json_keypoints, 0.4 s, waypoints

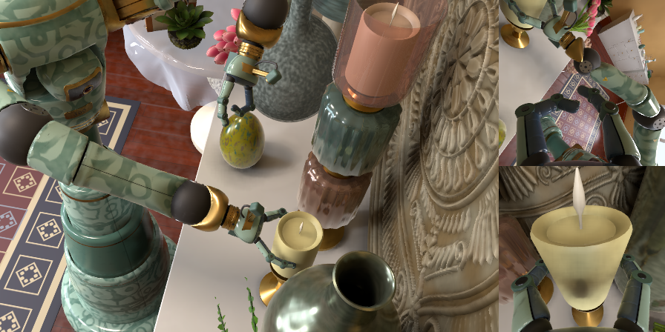R 593 141 194, 75 63 -23, 64 -77 0, 62, tips 0 -36 96, 0 37 97. L 415 131 313, 41 -65 -64, -16 -74 65, 0, tips 0 0 96, 0 -7 72. Camera 820 -163 902, -44 38 -81, 58 81 6
{"right": {"points": [503.2, 66.3, 221.1, 566.5, 172.8, 194.0, 619.0, 110.1, 193.9], "thumb": [0.0, -35.6, 96.4], "index": [0.0, 37.2, 96.7]}, "left": {"points": [365.8, 209.2, 389.9, 412.9, 123.9, 319.2, 416.1, 138.8, 306.2], "thumb": [0.0, 0.3, 96.4], "index": [0.0, -7.2, 71.6]}}

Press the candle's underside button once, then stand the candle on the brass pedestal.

{"right": {"points": [503.6, 63.7, 211.2, 571.3, 165.1, 185.6, 614.8, 114.0, 186.2], "thumb": [0.0, 2.7, 84.8], "index": [0.0, -16.0, 72.0]}, "left": {"points": [365.8, 209.2, 390.1, 412.8, 123.9, 319.3, 416.0, 138.8, 306.3], "thumb": [0.0, 0.1, 96.3], "index": [0.0, -7.1, 71.4]}}
